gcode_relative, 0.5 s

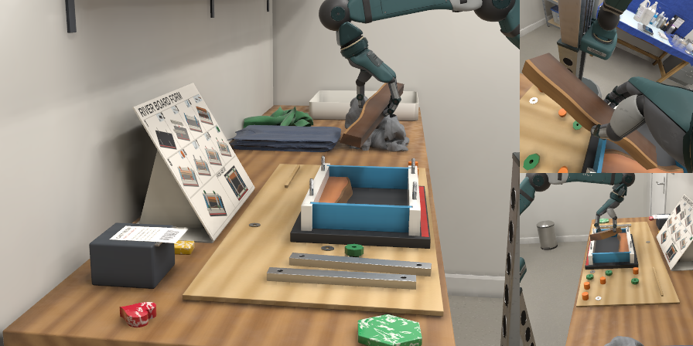R 133 -497 216, -31 -11 -94, 24 95 -19, 45, tips 15 17 124, 20 77 125, 4 77 126. Base. Camera 1881 -466 462, -96 -17 -23, -17 99 -1

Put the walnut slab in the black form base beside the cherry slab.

G91 G1 X0.8 Y-1.4 Z-7.5 A0.8 B-0.5 C0.8 S30.9
